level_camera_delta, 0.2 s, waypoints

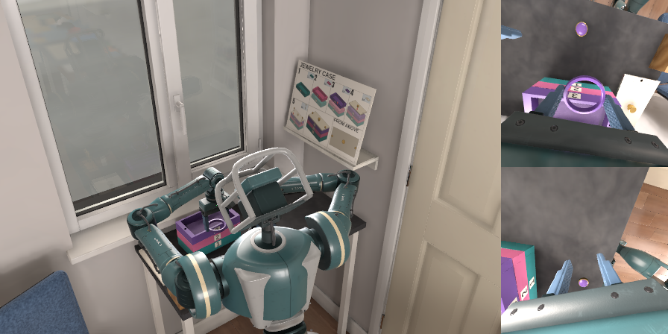R 34 1138 1377, 0 100 -1, 86 0 -50, 47. L -154 1086 1369, -1 100 0, -84 -1 -55, 73. Base. Camera 1240, -1 52 85, 100 2 0

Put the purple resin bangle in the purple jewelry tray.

R484506480500500500503 L478498522500497500495 B500500500
